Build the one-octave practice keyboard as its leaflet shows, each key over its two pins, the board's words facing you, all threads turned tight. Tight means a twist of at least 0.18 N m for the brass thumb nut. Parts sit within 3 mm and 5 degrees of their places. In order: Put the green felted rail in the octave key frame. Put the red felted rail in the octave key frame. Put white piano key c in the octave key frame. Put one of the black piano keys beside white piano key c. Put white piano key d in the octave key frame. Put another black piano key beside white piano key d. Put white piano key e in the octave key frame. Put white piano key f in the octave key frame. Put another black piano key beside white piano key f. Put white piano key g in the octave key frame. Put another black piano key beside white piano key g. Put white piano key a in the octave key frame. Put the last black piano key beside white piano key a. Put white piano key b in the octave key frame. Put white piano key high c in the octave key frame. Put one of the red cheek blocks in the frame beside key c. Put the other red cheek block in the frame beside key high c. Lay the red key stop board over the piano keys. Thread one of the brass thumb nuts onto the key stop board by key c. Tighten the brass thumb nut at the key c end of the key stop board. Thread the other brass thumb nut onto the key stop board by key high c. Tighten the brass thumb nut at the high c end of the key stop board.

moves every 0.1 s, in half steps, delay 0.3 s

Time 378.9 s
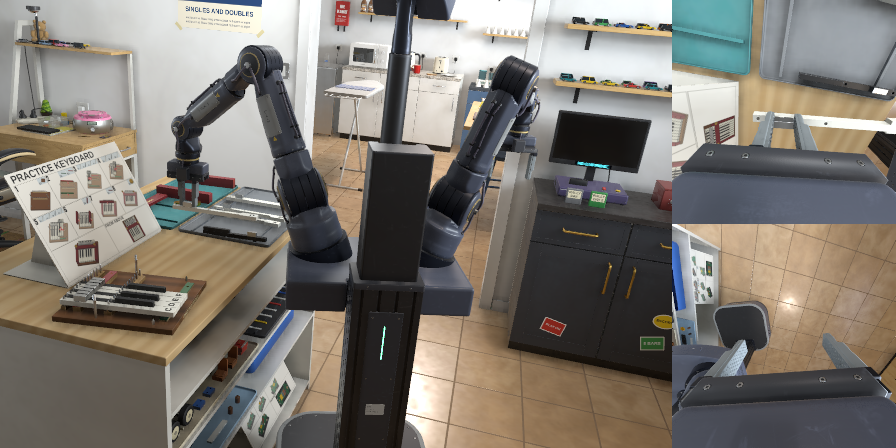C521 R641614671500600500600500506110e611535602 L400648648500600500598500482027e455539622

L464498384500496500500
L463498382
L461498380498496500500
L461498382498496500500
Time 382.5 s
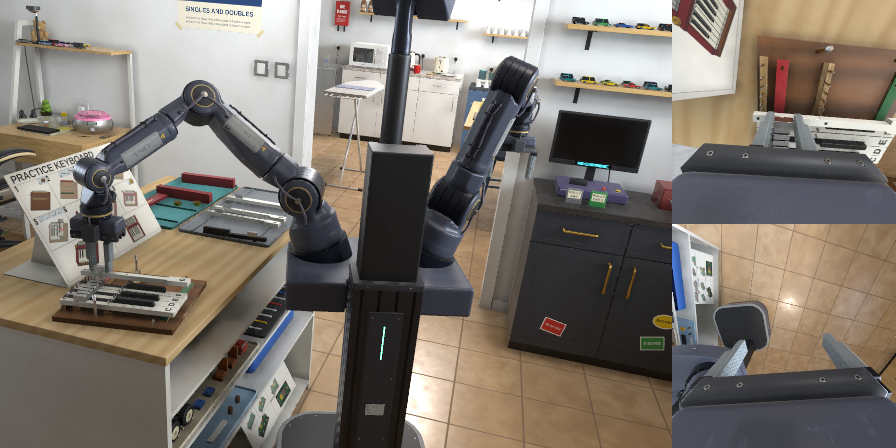C521 R641613671500600500600500506110e611535602 L373659559500600500600500491027e421564610

L502510500
L502510500
L502510500
L502510500
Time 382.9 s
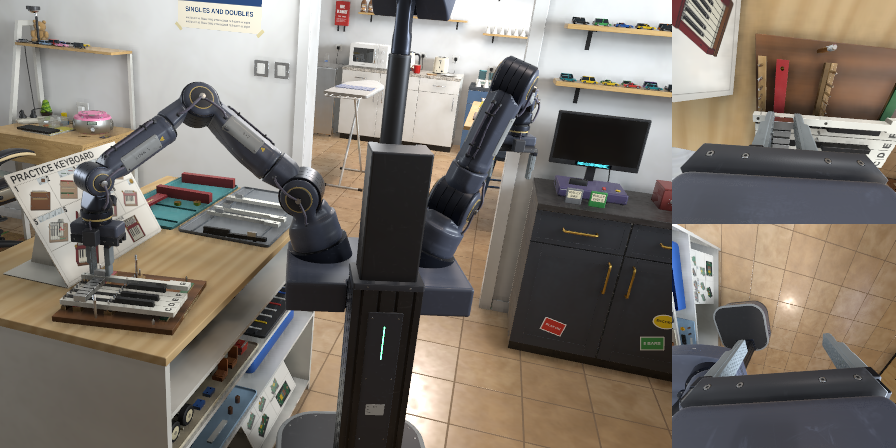C521 R641613671500600500600500506110e611535602 L373661559500600500600500491027e420566610

L502510500500502500500
L500510500
L500508500
hold
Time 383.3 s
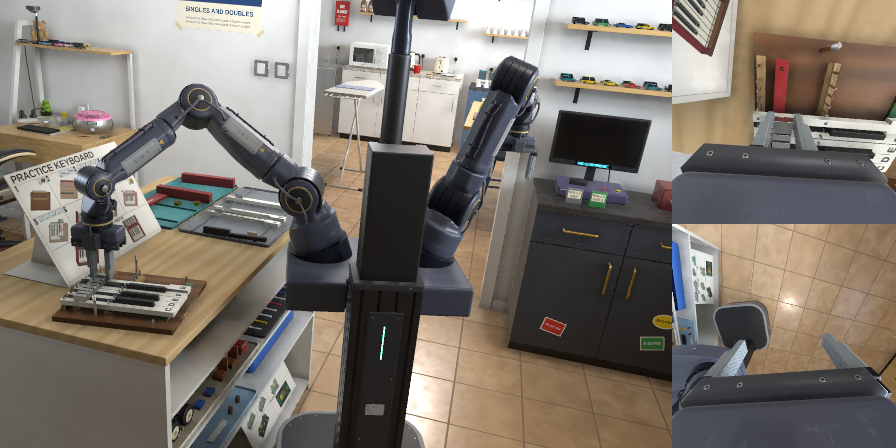C521 R641613671500600500600500506110e611535602 L373664559500600500600500490027e419567610

L502502500
hold
hold
L502498500
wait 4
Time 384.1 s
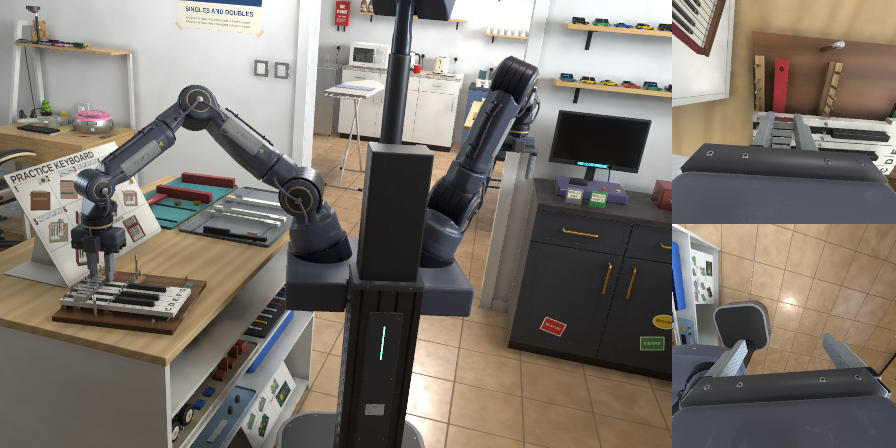C521 R641613671500600500600500506110e611535602 L373665559500600500599500490027e419567609

hold
L500500500500500500510
L500500500500500500508
hold
hold
L502498500
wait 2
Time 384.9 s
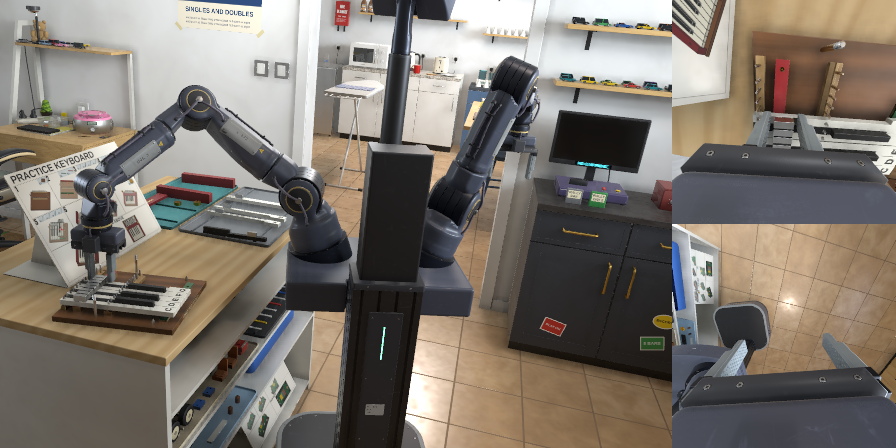C521 R641613671500600500600500506110e611535602 L373665559500600500599500490036e419567609

hold
L502482500
L505462503
L515446520500494500500
L530440542500488500500
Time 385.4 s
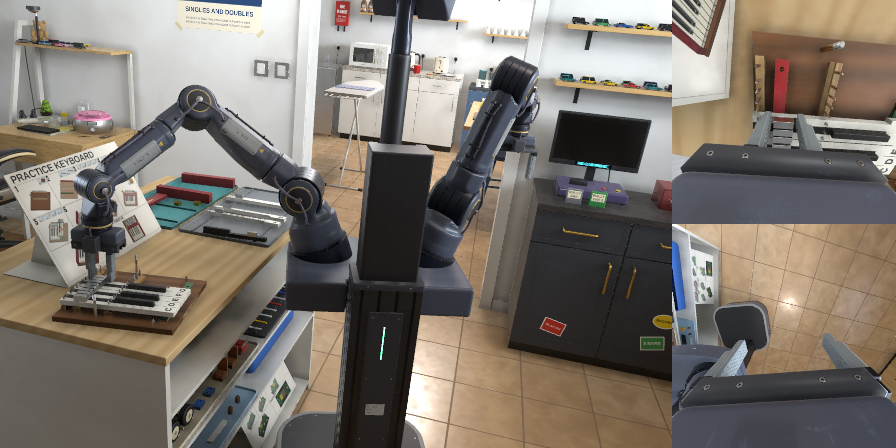C521 R641613671500600500600500506110e611535602 L373664559501600500599499490035e419567609

L548458570500484500500
L563478590500478500500
L570492599500476500500
L571498601500476500500
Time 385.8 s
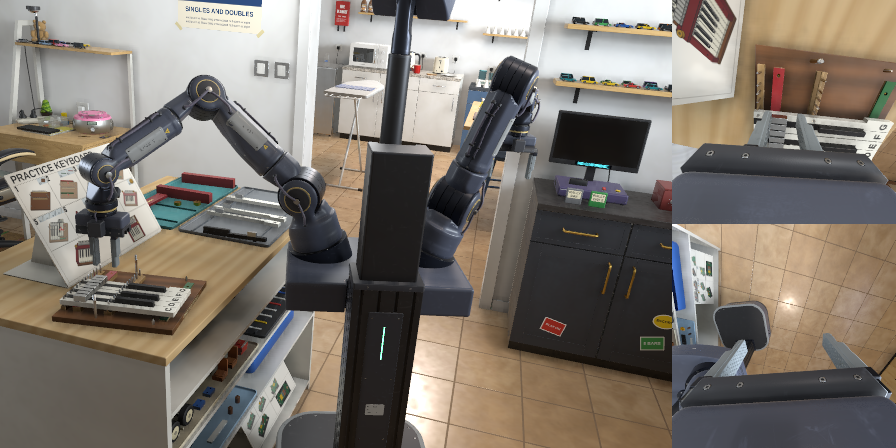C521 R641613671500600500600500506110e611535602 L378653566500600500600500496035e429555614

L573500605500474498500
L573498605500474498500
L571498601500474500500
L571500605500474500500
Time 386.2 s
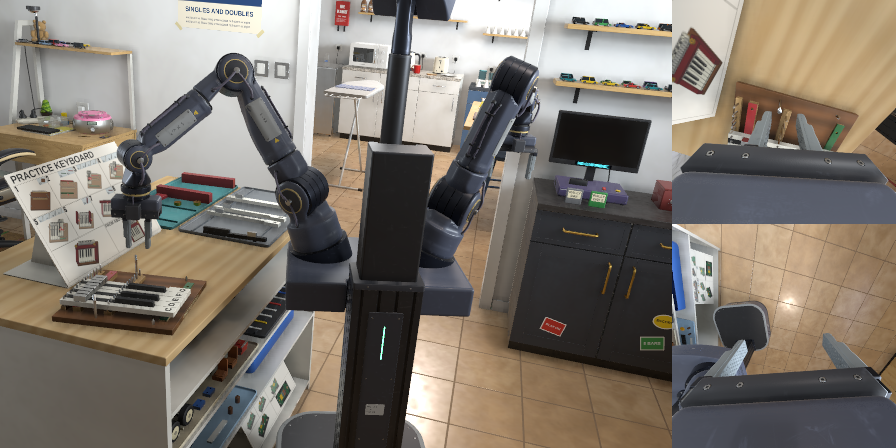C521 R641613671500600500600500506110e611535602 L394652591500600499599500516035e448542616

L571500605500474498500
L569498604500474498500
L569498602500474500500
L571498603502474500503
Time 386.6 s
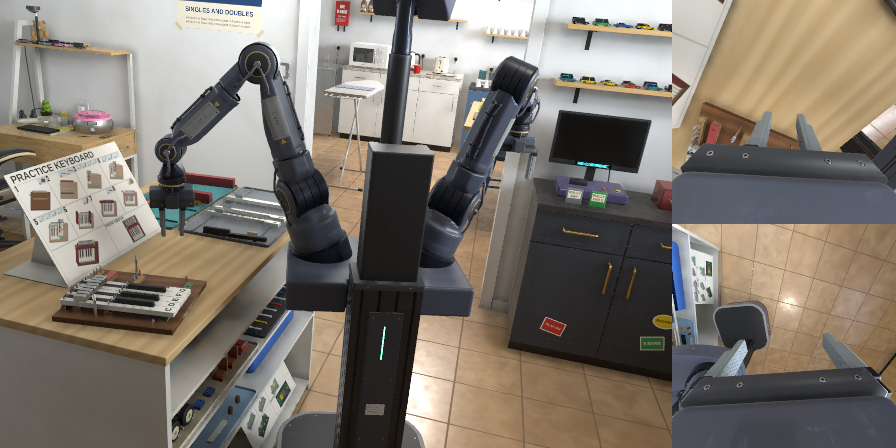C521 R641614671500600500600500506110e611535602 L409652613500600499594500534035e461536601

L573500605502474500500
L571500605500472500500
L571500605500472500500
L571500601502474498500
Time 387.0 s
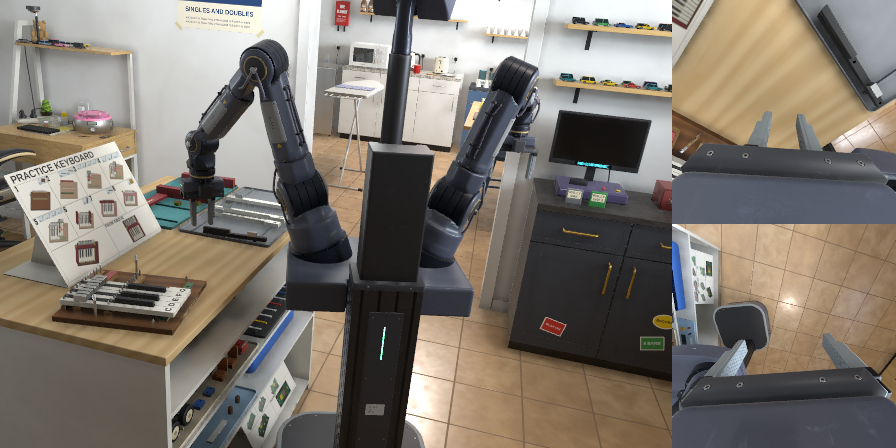C521 R641614671500600500600500506110e611535602 L422652633499600499587501549035e461536598

L571500601502474498500
L571500605502474500500
L569498604500474500500
L569498604500474498500
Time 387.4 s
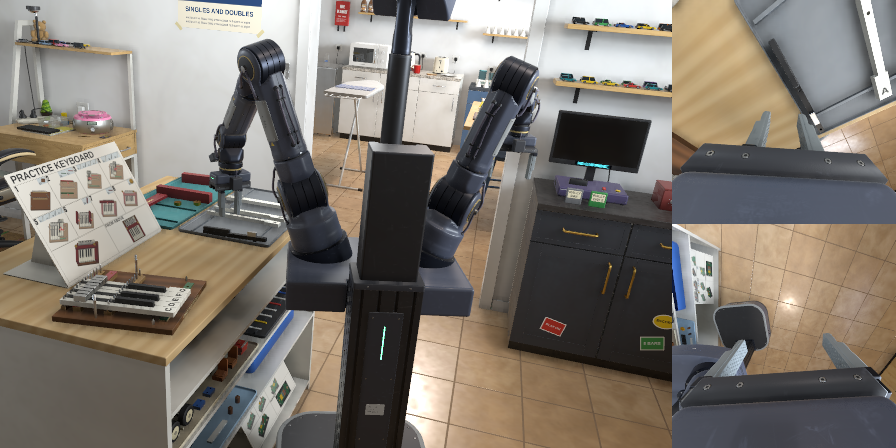C521 R641614671500600500600500506110e611535602 L437652656499600499576501565038e458537609

L569500604502474498500e524510588
L569500604502474500500
L571500603502474500500
L571500601502474500500
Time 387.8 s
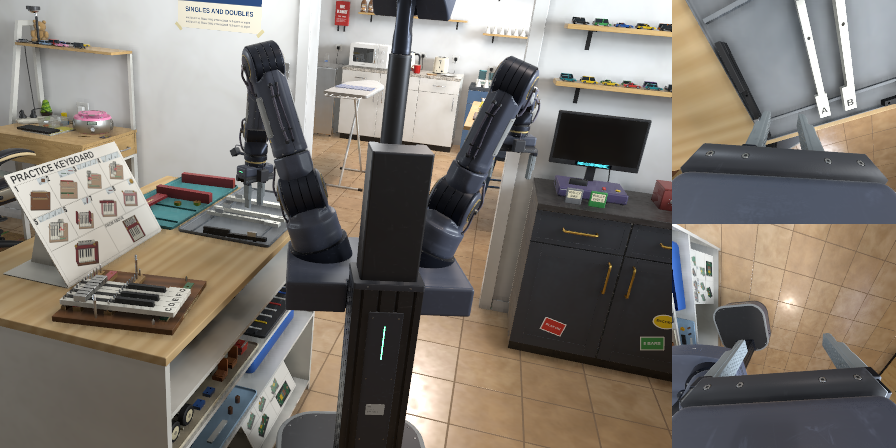C521 R641614671500600500600500506110e611535602 L452652679500600498562502578038e461538627

L569498604500474500500
L567498602500474500500
L563502592502478500500
L558508581502480500500
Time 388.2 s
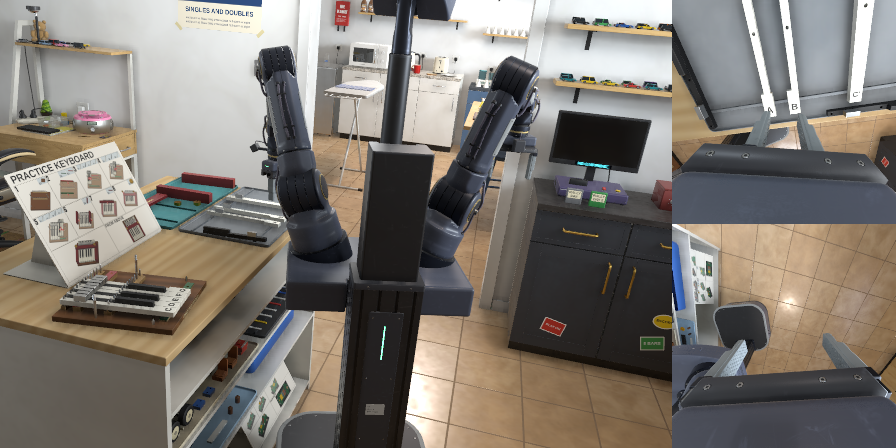C521 R641614671500600500600500506110e611535602 L467652702499600498546502589038e470543646

L545518564502484500500
L528528543502490500500
L513530520
L501526504502498500500
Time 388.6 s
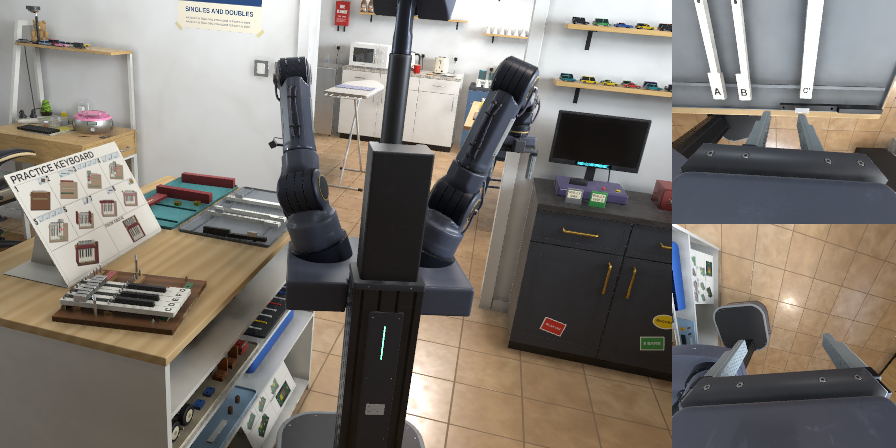C521 R642614671500600500600500506110e611535602 L481654723499600498529502596038e479551660

L497520496
L498514498
hold
hold
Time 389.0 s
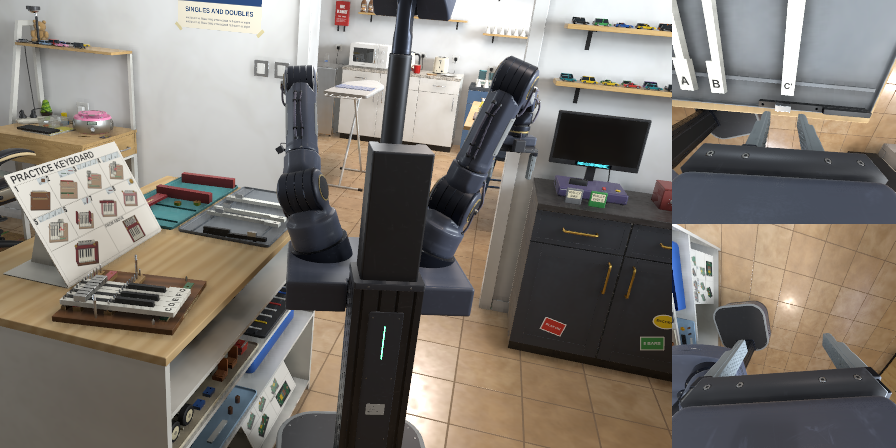C521 R642614671500600500600500506110e611535602 L483660726500600498527502596038e480554664

hold
hold
hold
L497500496
hold
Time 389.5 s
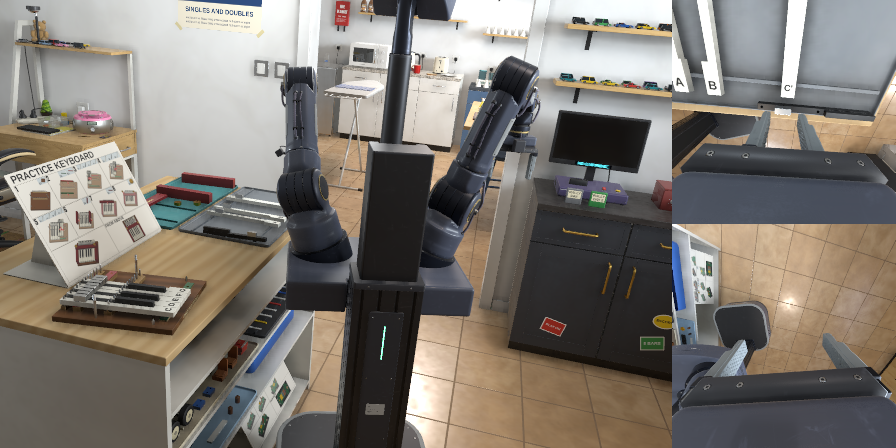C521 R642614671500600500600500506110e611535602 L483661726500600498527502596038e480555664

hold
L498498498
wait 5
L500512498
L497526496500500498500
L497532496
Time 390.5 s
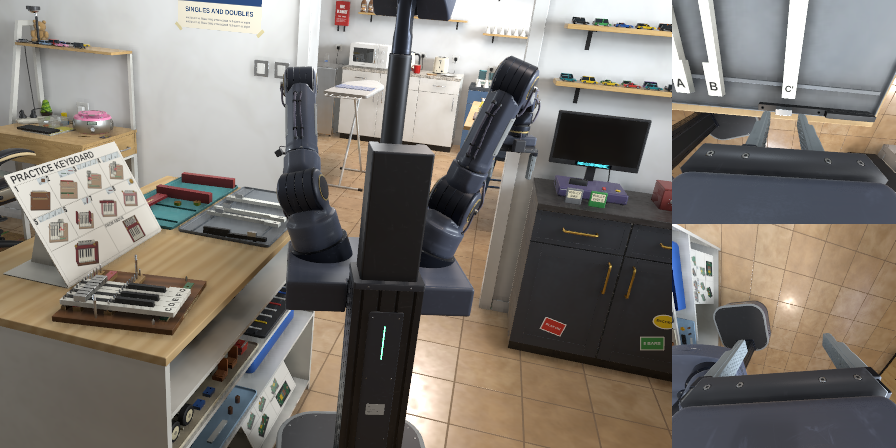C521 R642614671500600500600500506110e611535602 L483661726500600498527502596038e480555664

L498530498
L500526498
L499520496
L500510498
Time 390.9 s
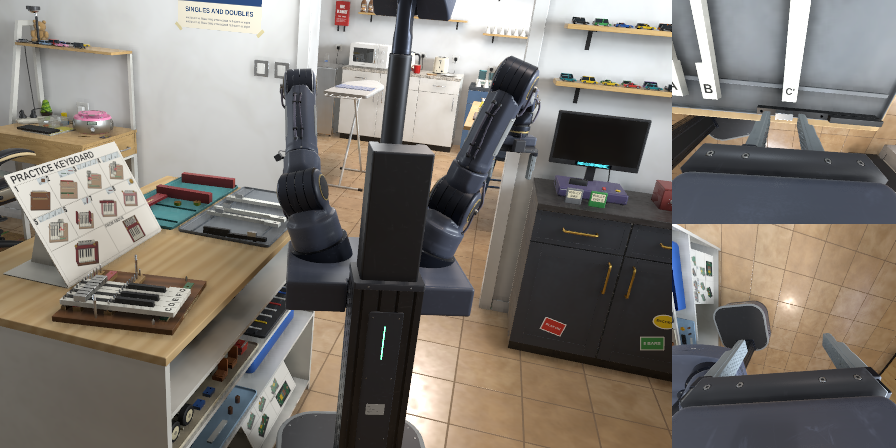C521 R642614671500600500600500506110e611535602 L482667726500600498527502596038e480557667

hold
L500500498
hold
L500498498500500500462
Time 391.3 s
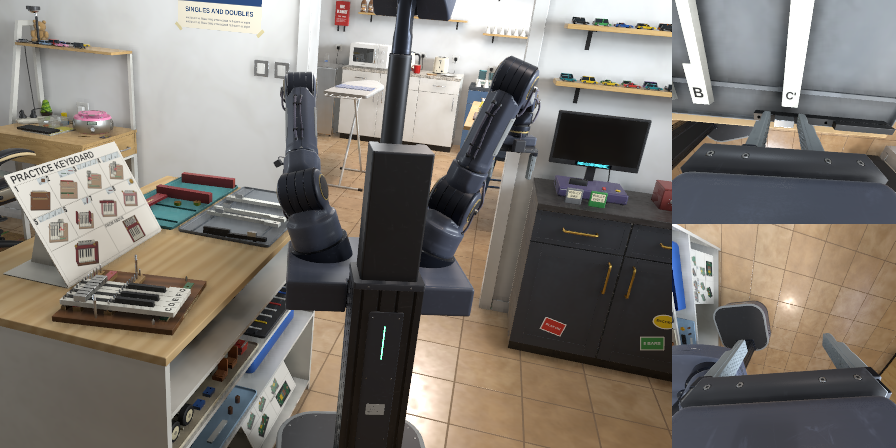C521 R642614671500600500600500506110e611535602 L483670725500600498527502596038e480559668

L500498498
hold
hold
hold
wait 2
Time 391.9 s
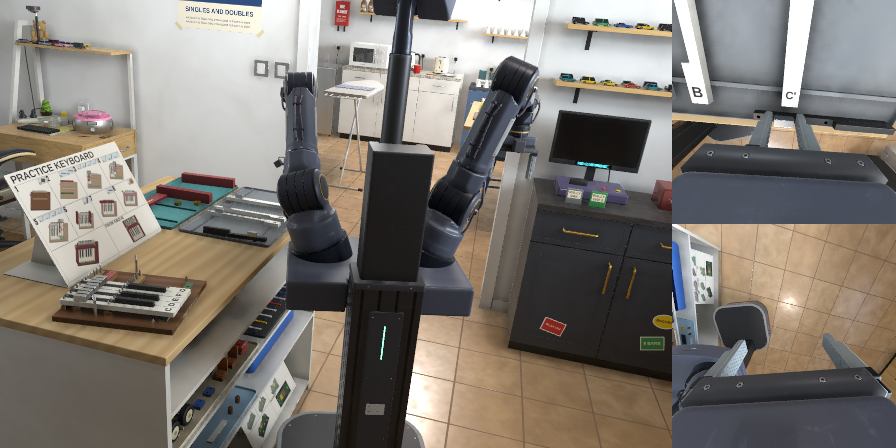C521 R642614671500600500600500506110e611535602 L483670725500600498527502596027e480559668

hold
L498482498
L498460498
L500434498
L497418490500502500500
L479416469500508500500
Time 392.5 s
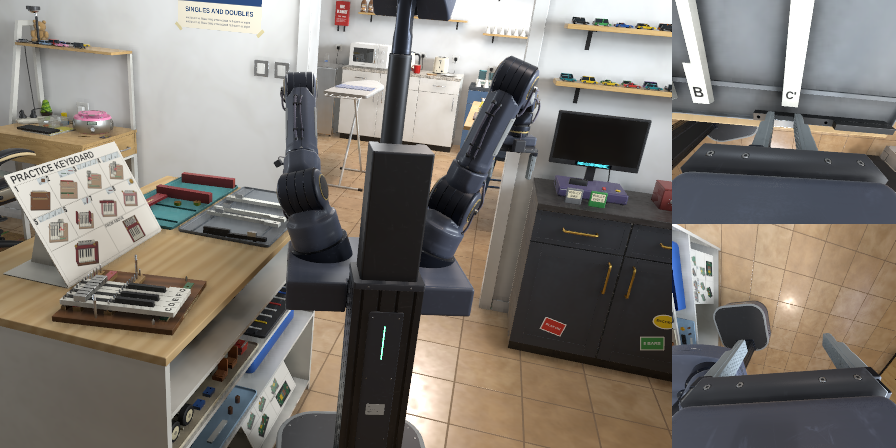C521 R642614671500600500600500506110e611535602 L482668725500600498527502596027e480557666

L460430441500514500500
L444458417500518500500
L434482406500522500500
L432494400500524500500
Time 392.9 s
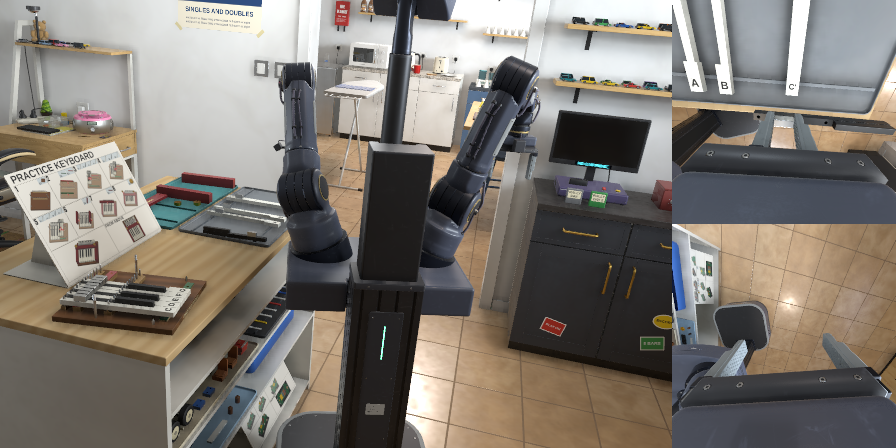C521 R642614671500600500600500506110e611535602 L480652721500600498531501595027e476547654

L429498397500526500500
L431498398500524500500
L429498395498524500500
L429498395500524500500
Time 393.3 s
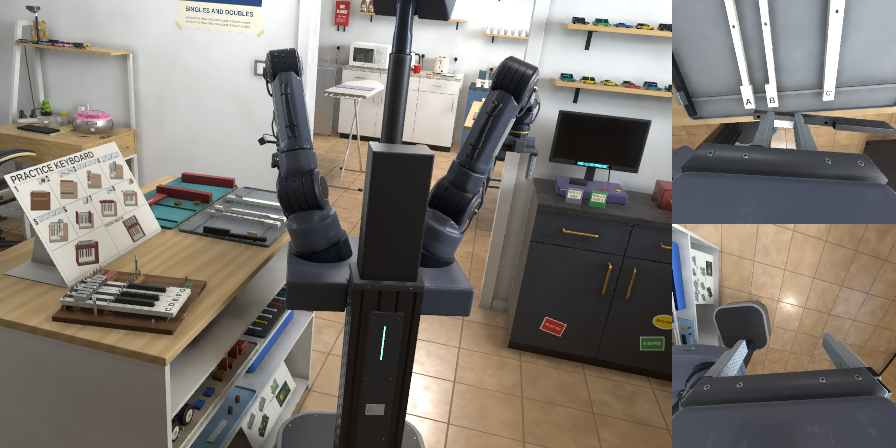C521 R641614671500600500600500506110e611535602 L466648700500600499547501588027e466540637

L429500395500526500500
L429498397500526500500
L429498397498524500500
L431498396498524500500
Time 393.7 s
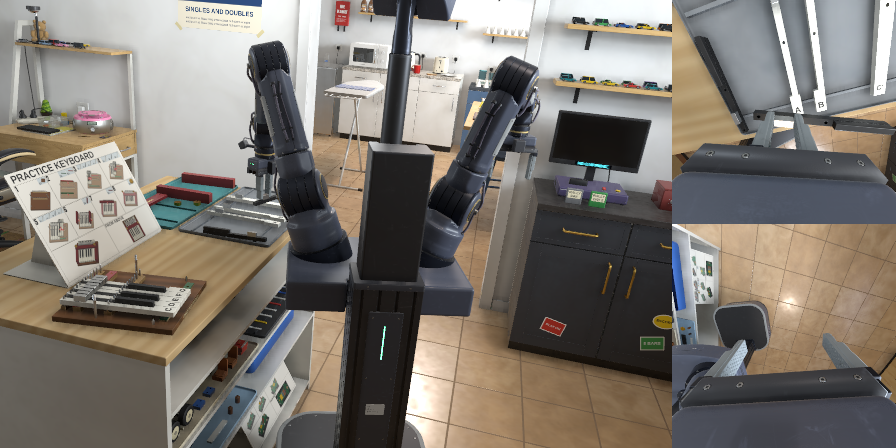C521 R641614671500600500600500506110e611535602 L451648678500600500562500578027e460537618

L431500398500524500500
L429500399500524500500
L429498399500526500500
L429498397500526500500
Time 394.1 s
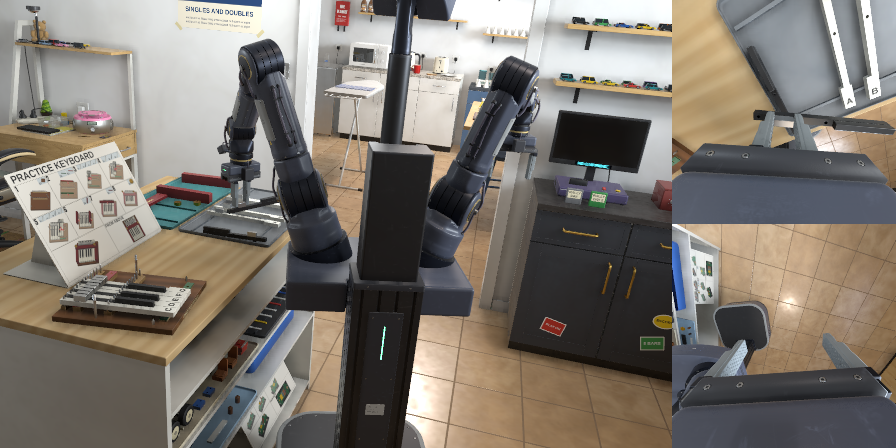C521 R641614671500600500600500506110e611535602 L434648653501600499578500563027e459536601

L429498399500524502500
L429498399498524502500
L429500399498524502500
L428500401500524500500
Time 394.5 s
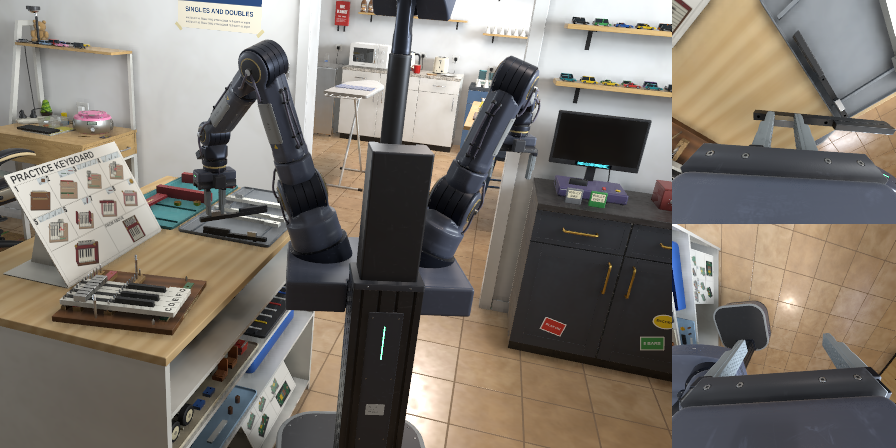C521 R641614671500600500600500506110e611535602 L421648633501600500587499549027e463536592

L430500403500524500500
L440498413498522500500
L447498427498520502500e462514608
L448498430500518502500
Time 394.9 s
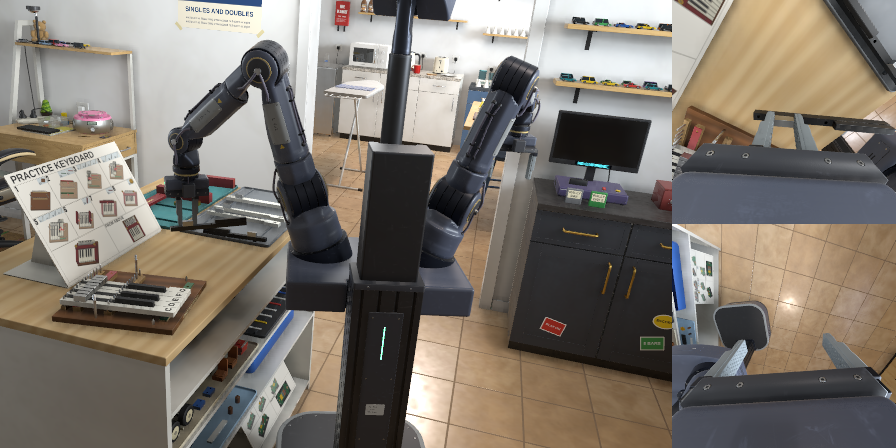C521 R641613671500600500600500506110e611535602 L405648609501600500595499531027e461536599

L447500425500518502500
L442500417500522500500
L439498408500524500500
L434500402500524502500
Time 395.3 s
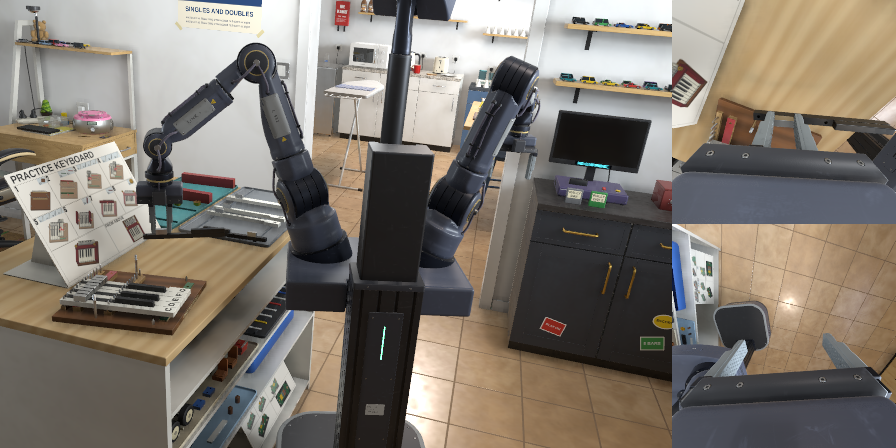C521 R641614671500600500600500506110e611535602 L395648595501600500598499519027e450541618

L438502406500522502500
L446506415500520500500
L458514433500516500500
L474524457500510502500
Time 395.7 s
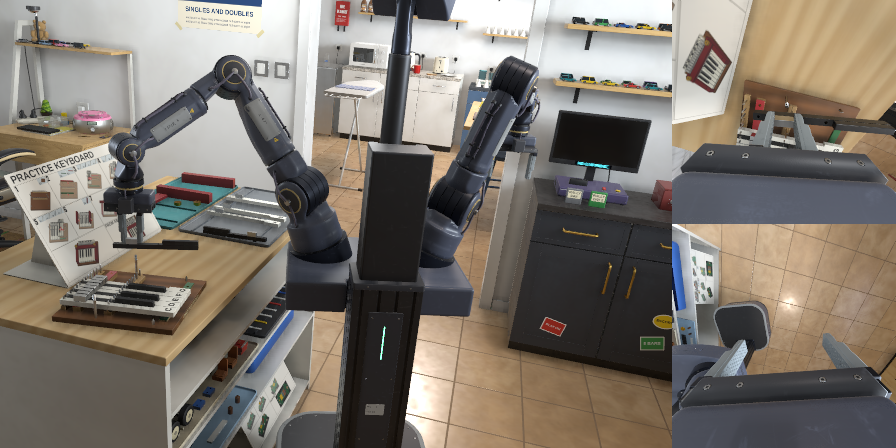C521 R641613671500600500600500506110e611535602 L380648573500600501600500500027e432553618

L487528478498506502500
L497526492
L502522500
L502516500
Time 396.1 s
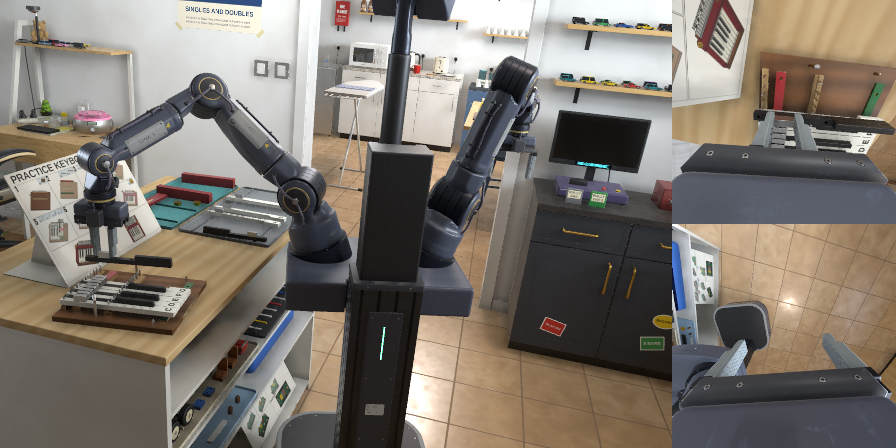C521 R641613671500600500600500506110e611535602 L373653562500600501600500491027e423562613

L502508500
hold
hold
hold
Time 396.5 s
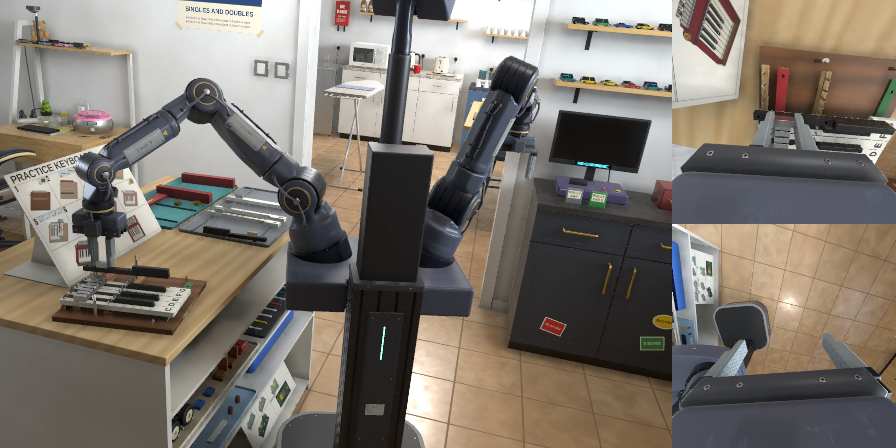C521 R641613671500600500600500506110e611535602 L373657562500600500600500491027e422564613

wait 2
L502498500
L504498501
hold
L502498500
Le495506505
hold
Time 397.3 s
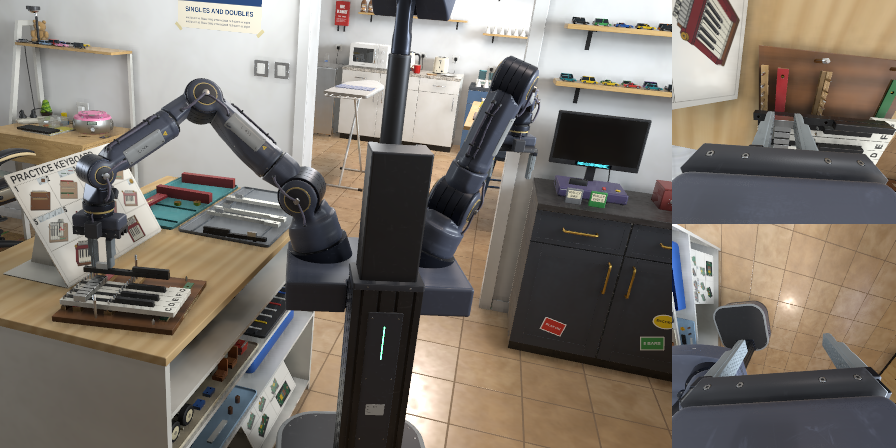C521 R641613671500600500600500506110e611535602 L374657562500600500600500491027e422563613

hold
hold
hold
hold
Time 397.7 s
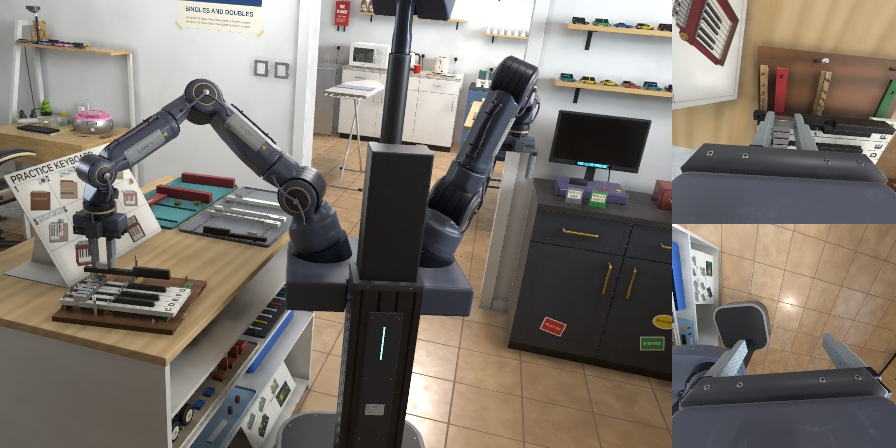C521 R641613671500600500600500506110e611535602 L373657562500600500600500491027e421564614

L502500500
L502504498498500502500
L500508498496500503500
L500510500
L502510500
L502510498
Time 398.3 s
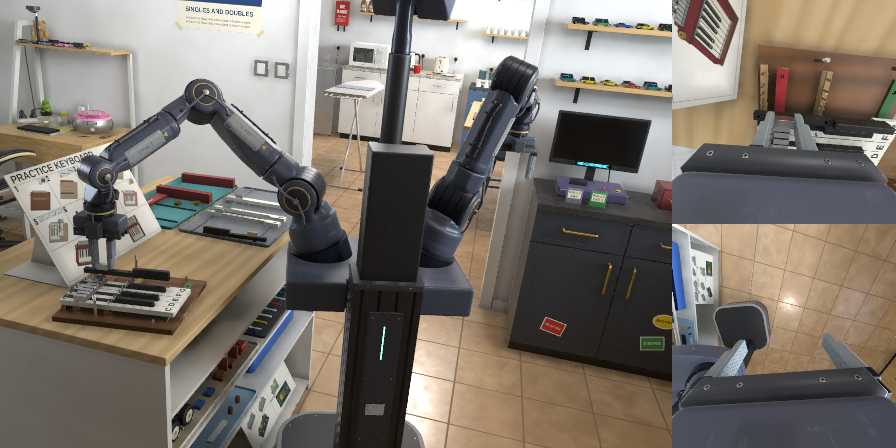C521 R641613671500600500600500506110e611535602 L373658562499600499600501491027e421564614

L502510498
L502510500
L502510500
L502510500
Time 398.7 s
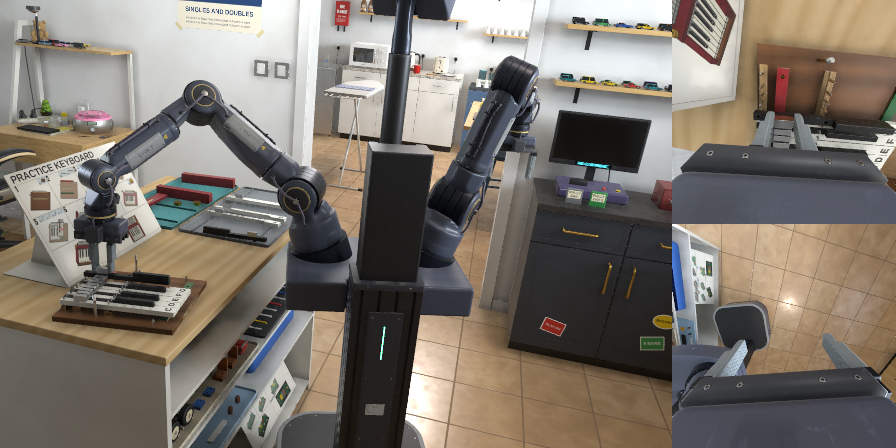C521 R641613671500600500600500506110e611535602 L373661562499600499600501491027e421565614

L500510500500502500500
L500510500
L502508500
hold
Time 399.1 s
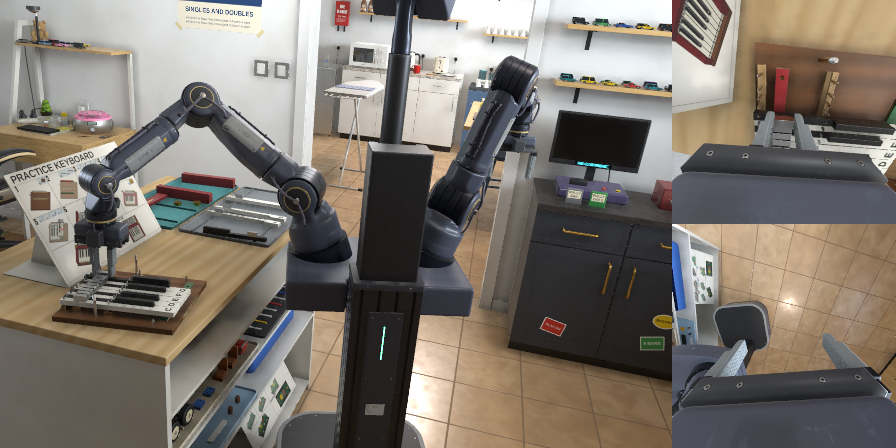C521 R641613671500600500600500506110e611535602 L373664562499600498600501490027e420566614

L502502500
hold
hold
L502500500
L502500500500500500510
L502498500500500500508
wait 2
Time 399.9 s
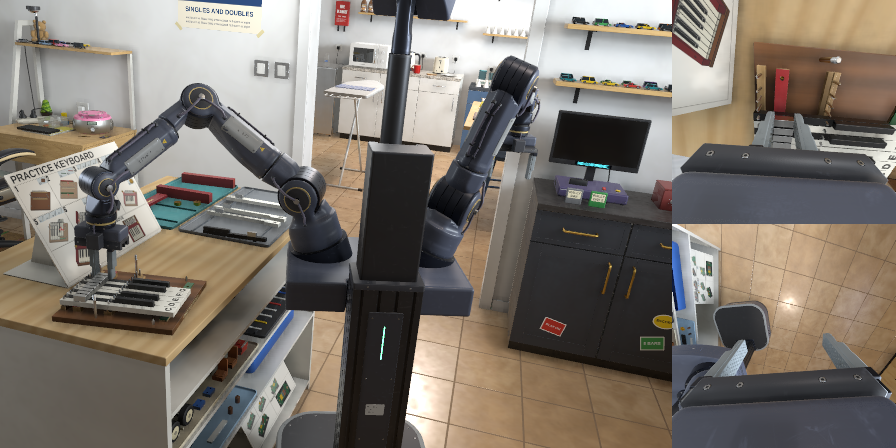C521 R641613671500600500600500506110e611535602 L373664562499600498600501490027e419567614

hold
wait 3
L502484500
L502466502
L507450519
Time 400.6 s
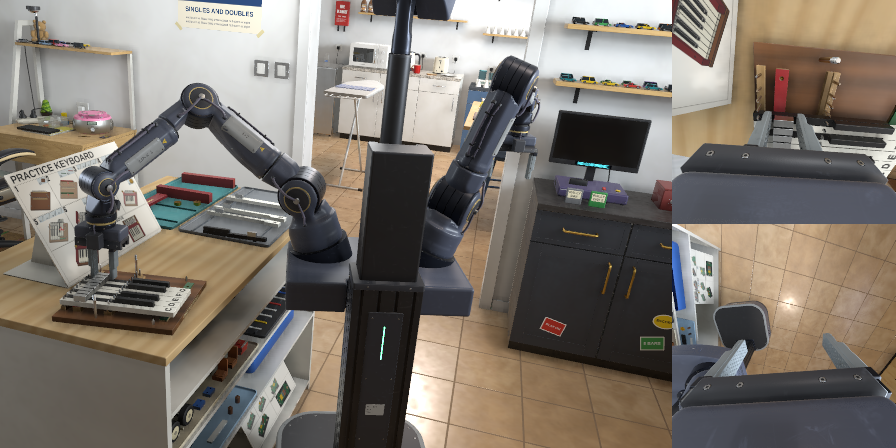C521 R641613671500600500600500506110e611535602 L373664562499600498600501490035e419567614

L514444542500502500500
L526456573
L534476598500504500500e558450538
L535492608500506498500e558456536
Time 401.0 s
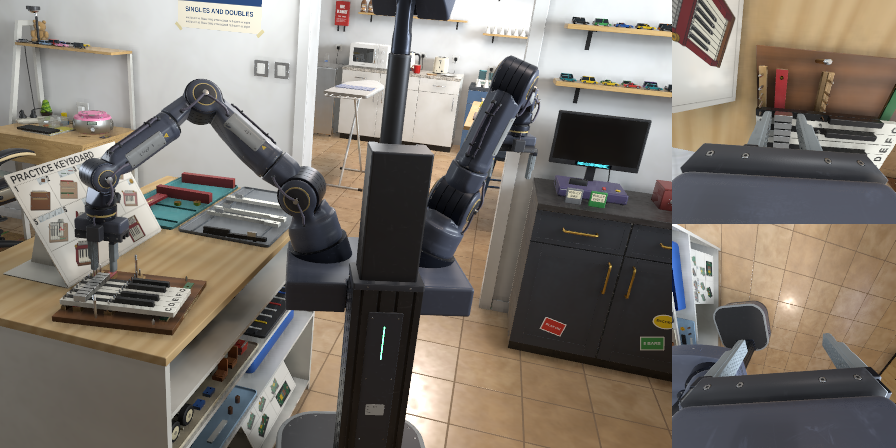C521 R641613671500600500600500506110e611535602 L374656565499600498599501490035e425560616

L535498610e558460526
L537498610502504500500e557464516
L538498612502504500500
L538498614502504498500
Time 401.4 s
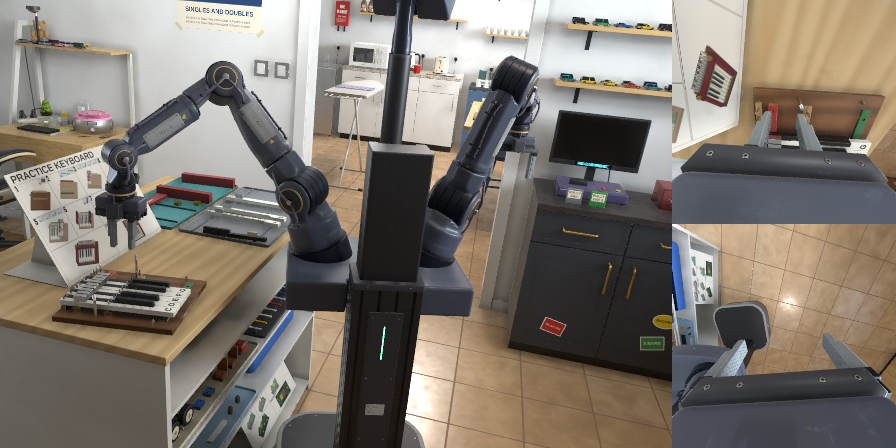C521 R641614671500600500600500506110e611535602 L382652589499600498599501487035e438549623

L537500610502504498503
L538500614502506500500
L538498614e533488520
L538498614500504498500
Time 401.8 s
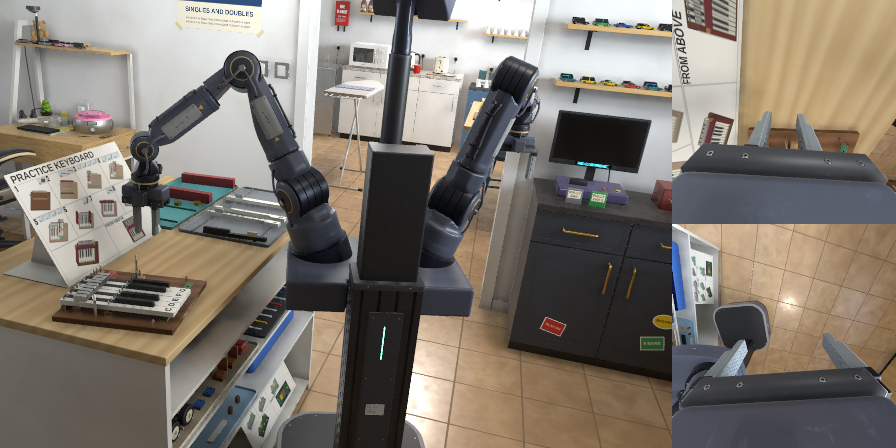C521 R641613671500600500600500506110e611535602 L389652614499600499599500484035e449543625

L538500614500506498500
L538500612
L537498610502504500500
L538498612502504500500e525510549
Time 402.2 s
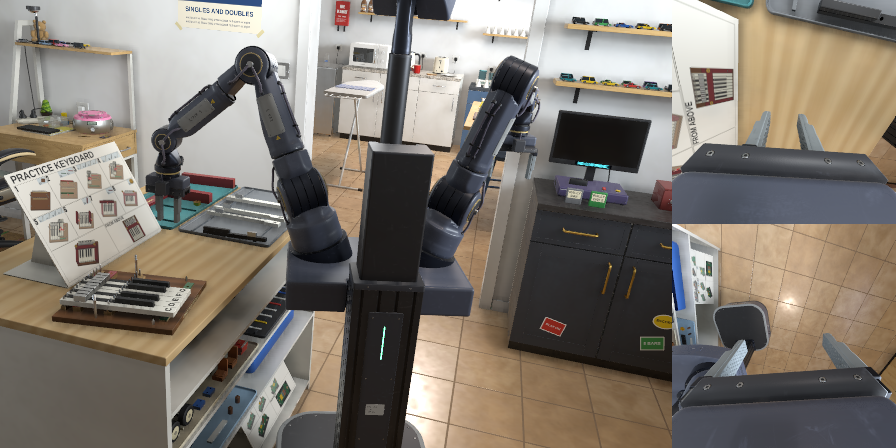C521 R641614671500600500600500506110e611535602 L396652636500600499598500481038e455541631

L536500612502504500500e526516555
L535500610502506498500e524518553
L537498610e523520551
L537498610502504500500e524522553
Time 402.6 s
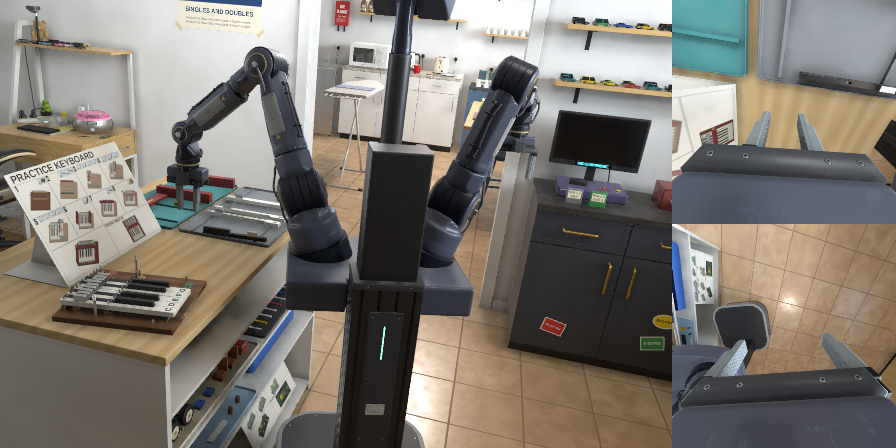C521 R641614671500600500600500506110e611535602 L405652663499600499597500477038e461543641

L535500608502504500500e524526553
L532504599502504500500
L528508587502504500500
L520518560
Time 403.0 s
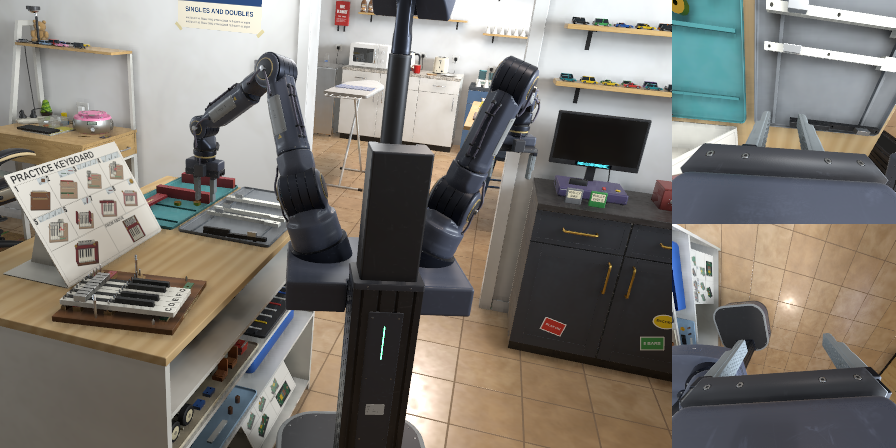C521 R641613671500600500600500506110e611535602 L412652685500600500597500474038e466548653

L513530537502502500500
L504530514
L501524504
L500516498
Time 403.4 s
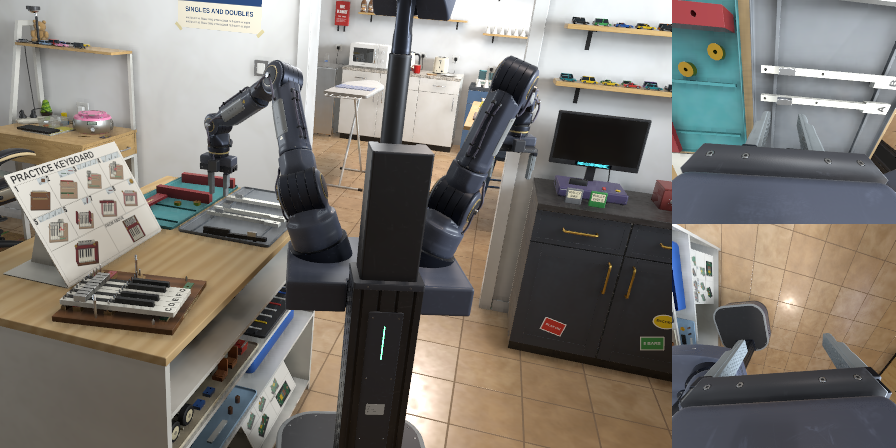C521 R641614671500600500600500506110e611535602 L417656702501600500596500472038e468554661

L500512498
L500506498
hold
hold
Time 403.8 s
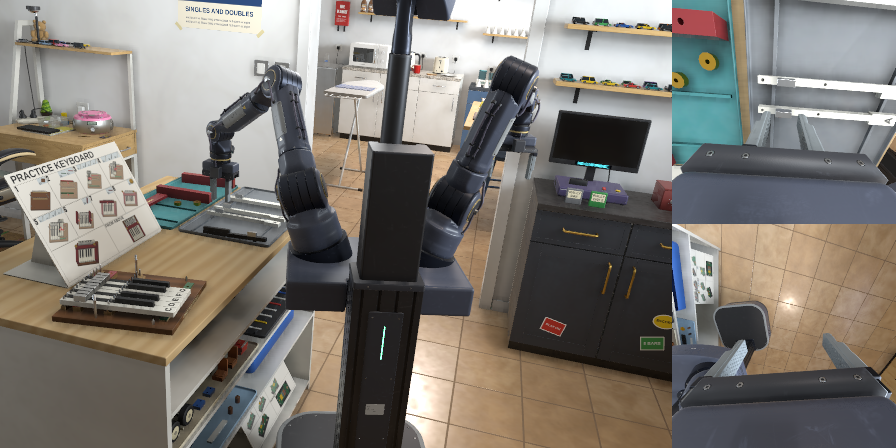C521 R641614671500600500600500506110e611535602 L417661703501600501596500472038e467556663

hold
hold
L499500496
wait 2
L500498498
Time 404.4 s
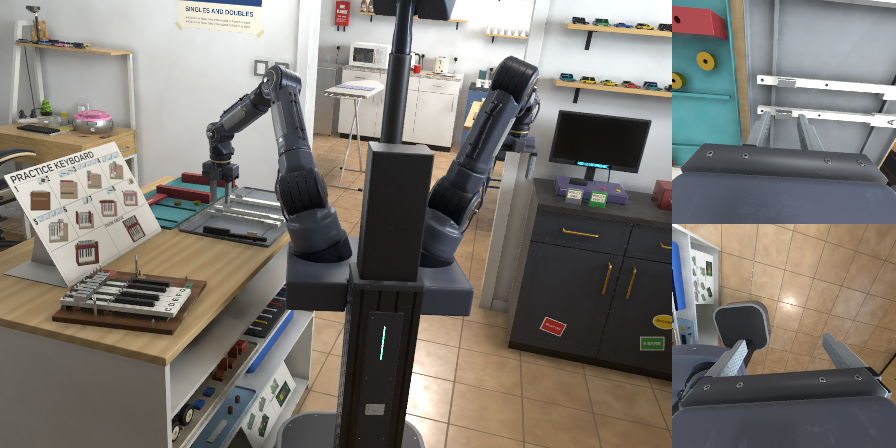C521 R641614671500600500600500506110e611535602 L417661703500600501596500472038e467556663

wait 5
L500510498
L500522498498500500500
L502528498
L502526498
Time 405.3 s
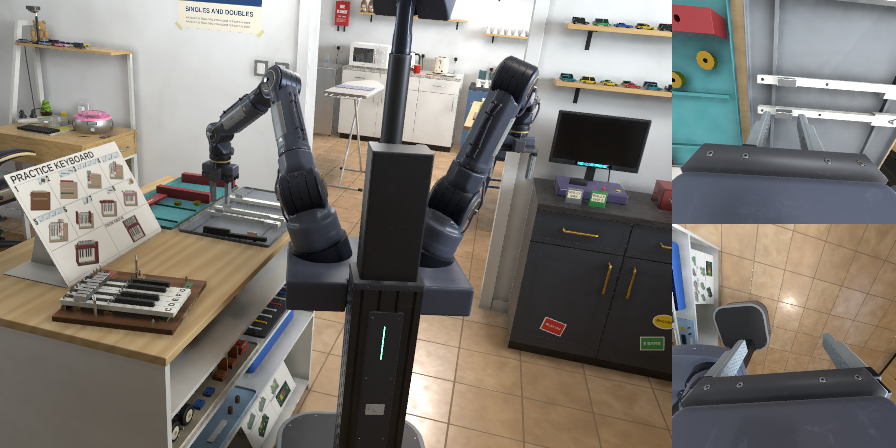C521 R641614671500600500600500506110e611535602 L417662703500600501596500472038e467557663

L499522496e502514514
L500516498e504512512
L500510498e501506506
Le500502502
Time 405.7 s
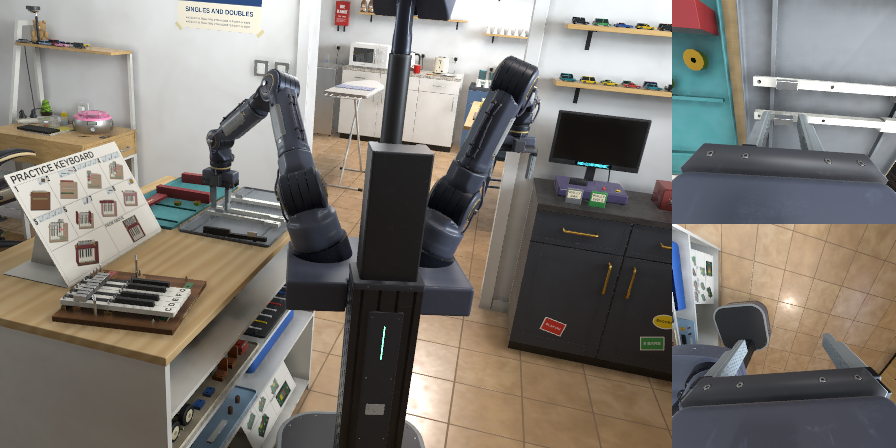C521 R641614671500600500600500506110e611535602 L417668702500600500596500472038e466560666

hold
hold
L502498500500500500462
hold
L500498498
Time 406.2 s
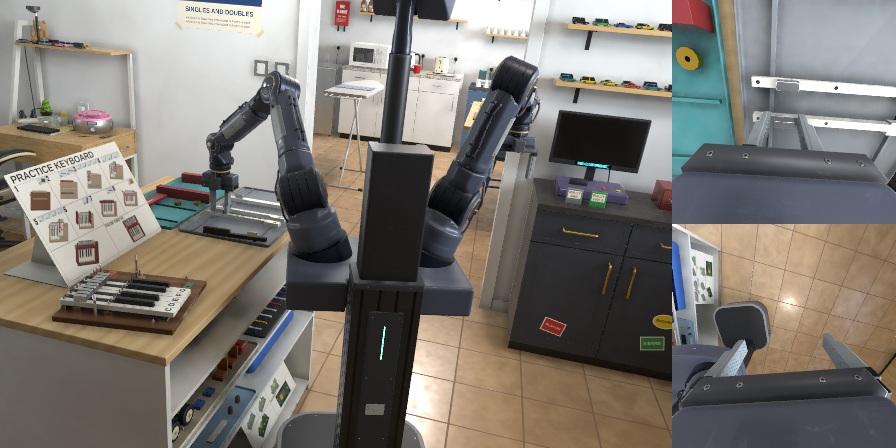C521 R641614671500600500600500506110e611535602 L417669702500600500596500472038e466561667

hold
hold
hold
hold
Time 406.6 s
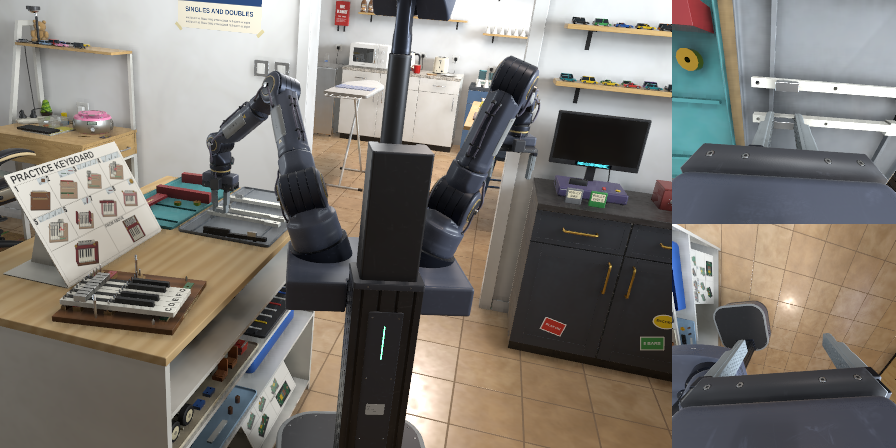C521 R641614671500600500600500506110e611535602 L417669702500600500596500472027e466561667

hold
L500482500
L500460498
L499434494
L498420484
L488424457500498500500
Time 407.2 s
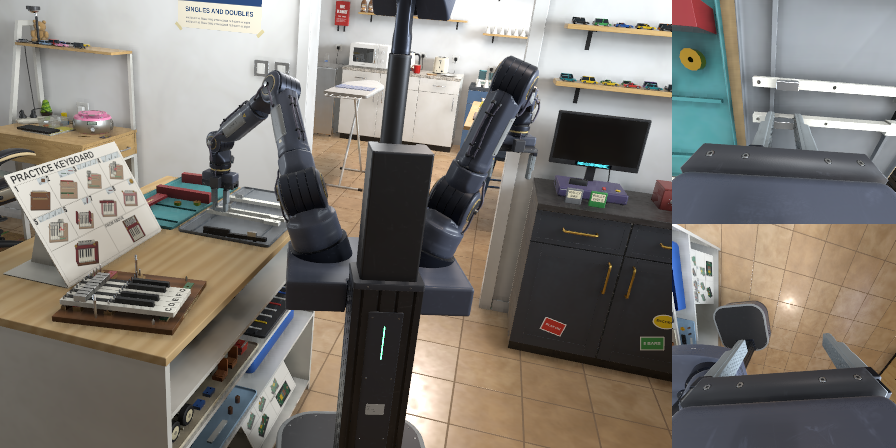C521 R641614671500600500600500506110e611535602 L417665703500600500596500472027e467559665

L478440426
L468462401500496498500
L464484388498494498500e482470444
L459496382498494500500e481476448
